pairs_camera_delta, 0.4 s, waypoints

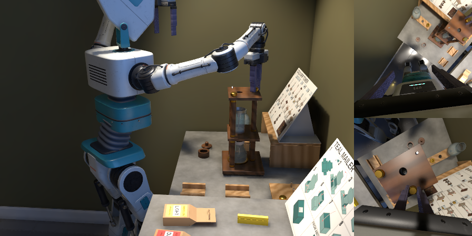R 352 -134 1635, 3 94 34, 68 -27 68, 27. L -58 -412 1736, 3 94 34, 61 25 -75, 128. Base. Camera 1555, -3 -94 -34

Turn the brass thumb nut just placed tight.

R: position x=+0 y=-1 z=+0 rotation rx=+1.5 ry=+47.7 rz=+17.3 grip=+12 | L: position x=+0 y=+0 z=+0 | base forward=+0 left=+0 turn_left=+0.0
